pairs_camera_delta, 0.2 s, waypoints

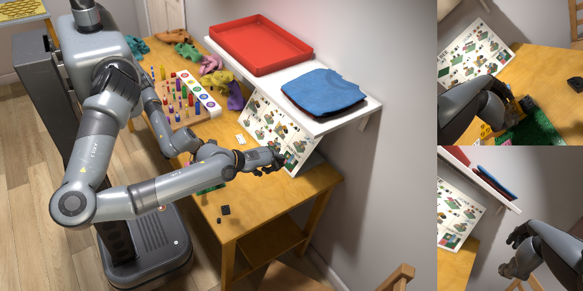R 153 70 968, 44 50 74, 85 -49 -17, 44, tips 17 16 124, 26 77 125, 6 77 125, -13 40 67. L -17 94 1252, 0 68 73, -93 26 -24, 26, tips 17 -26 123, 26 -69 124, 6 -69 124, -14 -43 56. Base. Camera 1045, 1 -69 -72

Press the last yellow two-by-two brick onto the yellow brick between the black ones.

R: position x=+0 y=+0 z=+0 grip=+1 thumb thumb_x=+0 thumb_y=+0 thumb_z=+0 index index_x=+0 index_y=+0 index_z=+0 ring ring_x=+0 ring_y=+0 ring_z=-1 | L: position x=-1 y=+8 z=+8 rotation rx=+0.0 ry=-0.1 rz=+0.0 grip=-15 thumb thumb_x=+3 thumb_y=-24 thumb_z=-7 index index_x=-1 index_y=+10 index_z=-3 middle middle_x=+0 middle_y=+12 middle_z=-4 ring ring_x=+0 ring_y=+0 ring_z=+0 | base forward=+0 left=+0 turn_left=+0.0
